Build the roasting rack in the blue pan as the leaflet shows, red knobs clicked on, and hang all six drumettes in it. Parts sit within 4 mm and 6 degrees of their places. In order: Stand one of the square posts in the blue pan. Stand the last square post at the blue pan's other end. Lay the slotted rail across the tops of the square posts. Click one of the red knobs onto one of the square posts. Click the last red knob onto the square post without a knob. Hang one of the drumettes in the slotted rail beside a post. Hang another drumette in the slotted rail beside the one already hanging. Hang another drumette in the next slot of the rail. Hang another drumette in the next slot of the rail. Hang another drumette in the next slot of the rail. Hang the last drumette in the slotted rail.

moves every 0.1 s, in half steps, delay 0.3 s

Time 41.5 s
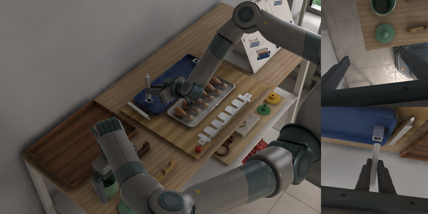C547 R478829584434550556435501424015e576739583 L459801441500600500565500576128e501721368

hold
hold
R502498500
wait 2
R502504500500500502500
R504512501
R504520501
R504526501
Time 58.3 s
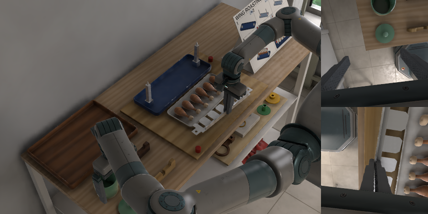C547 R559841566501600500434500575003e624766619 L459801441500600500565500576128e501721368

R414434580502550501500
R420440577502552501500
R443456555502568501500
R470474530502584501500
R492488510502598501500
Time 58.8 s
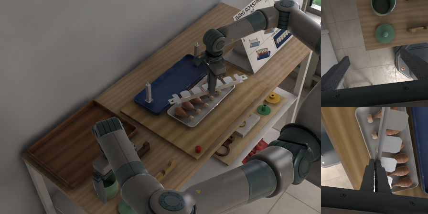C547 R541827583501600499466501594003e618759617 L459801441500600500565500576128e501721368

R502494501502602501500
R504496501502602501500e498500499
R504498501502602501500
R502496500500602500500
R504498499500604500500
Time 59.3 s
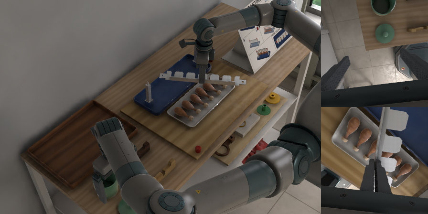C547 R535823588500600500530500596003e616758617 L460800441500600500565500576128e501721367

R504496499500604500500
R504496499502604500500e498498499
R504494499500604500500
R499492504500600500500
R474478527500586500500
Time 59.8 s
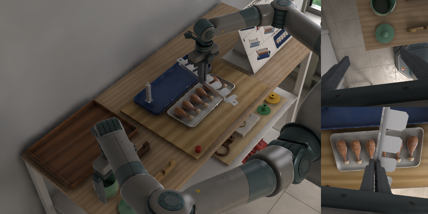C547 R535823588500600501587500549003e616759616 L459801441500600500565500576128e501720367

R445464554500570500500
R421454575500558500500
R413454585502552500500
R410456588502550500500
R410460588502548501500
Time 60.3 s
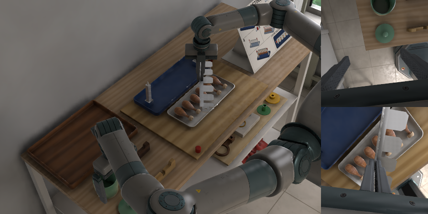C547 R530820593500600500599500487003e611756614 L460800441500600500565500576128e501720367

R416468580502546501500
R425476574502540501500
R435486565502536501500
R448502556502530501500
R463512542502524501500
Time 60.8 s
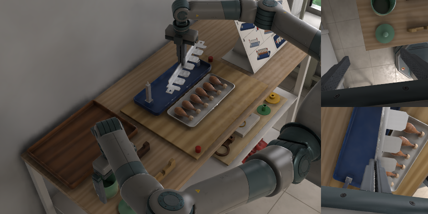C547 R511813611501600499588499452003e594751603 L459801441500600500565500576128e501720367

R481510523
R494504510502506500500
hold
hold
R506496499500500500500
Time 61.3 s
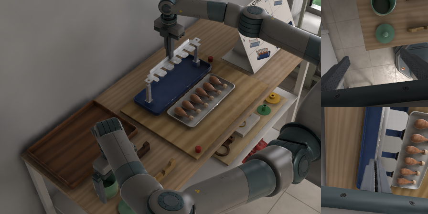C547 R500814620500600500578500437003e581750591 L459801441500600500565500576128e501720367

hold
hold
R510496498499502502500
R514498499499504502500
R514504499
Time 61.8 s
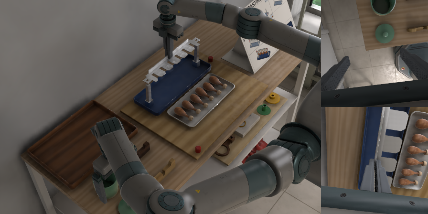C547 R500814621500600500577500437003e580750590 L459801441500600500565500576128e501720367

R510510498
R508518498
R505522497
R506524499
R506522499
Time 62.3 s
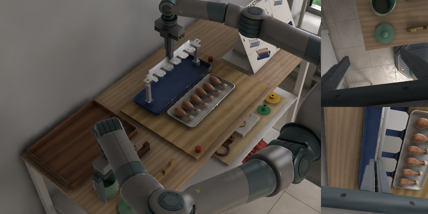C547 R501816621499600500576500435003e583752593 L460800442500600500565500576128e501720367

R506514499
hold
hold
hold
R506502499500502500531
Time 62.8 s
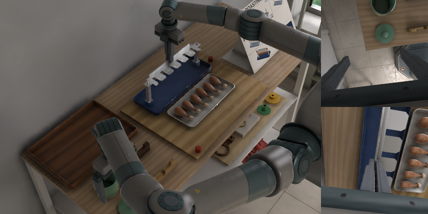C547 R501821621500600500576500435003e583754592 L459801441500600500565500576128e501720367

hold
hold
hold
hold
hold
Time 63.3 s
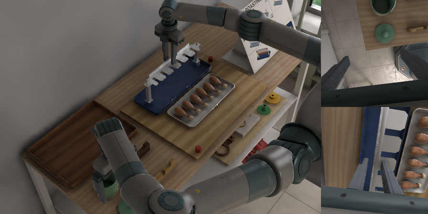C547 R501821621500600500576500435034e582755592 L459801441500600500565500576128e501720367

R506494499500498502500
R512474499500494502500
R522450499500490502500
R545444499503480503500
R568450502505470503500
R590464505507462502500
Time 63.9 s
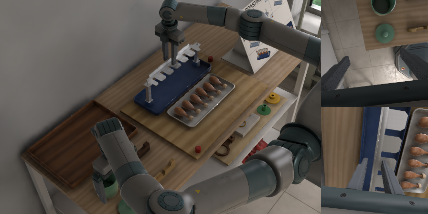C547 R502820621499600500577501436034e585753595 L459801441500600500565500576128e501720367

R601474511507458502500
R607484517507454502500
R607492526507454502500
R603500535509454502500
R601510542509454502500
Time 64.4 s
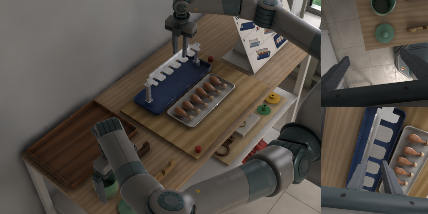C547 R517811622496600505590505456034e607750612 L460800441500600500565500576128e501720367

R594522549508454500500
R588530557508454500500
R577540564510454500500
R568548568510454500500
R556556571512454499500
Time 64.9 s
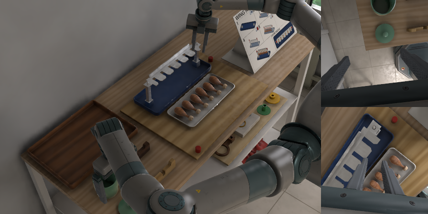C547 R537813630493599510599509488034e629752622 L460801441500600500565500576128e501720367

R546562571512456499500
R536568572512456499500
R528572572514456499500
R518578568514456497500
R511582563514456497500
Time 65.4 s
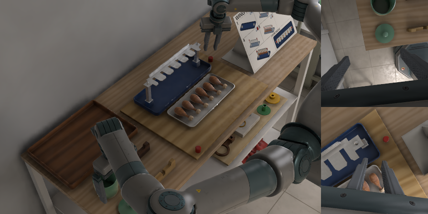C547 R549824644489598514597508522034e642758625 L460801441500600500565500576128e501720368

R506578550514460497500
R503572536512468497500e493528496
R501550520508478500500
hold
R500508502
